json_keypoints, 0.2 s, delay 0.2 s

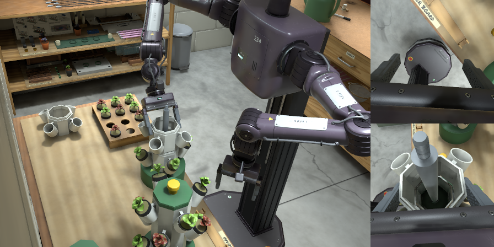R 442 -6 243, 2 71 -71, 100 -2 0, 100. L 324 304 189, 0 0 -100, 69 -72 0, 110. Base. Camera 926 983 1138, -39 -68 -62, -89 44 8
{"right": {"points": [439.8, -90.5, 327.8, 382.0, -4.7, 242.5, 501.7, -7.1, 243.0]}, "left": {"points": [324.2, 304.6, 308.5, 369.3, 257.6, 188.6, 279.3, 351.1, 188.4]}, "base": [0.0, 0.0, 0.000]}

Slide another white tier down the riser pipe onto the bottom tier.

{"right": {"points": [439.5, -89.1, 322.0, 386.1, -3.2, 237.2, 495.8, -5.1, 237.3]}, "left": {"points": [324.0, 304.5, 308.5, 369.1, 257.6, 188.6, 279.1, 351.1, 188.4]}, "base": [-0.1, 0.1, 0.000]}
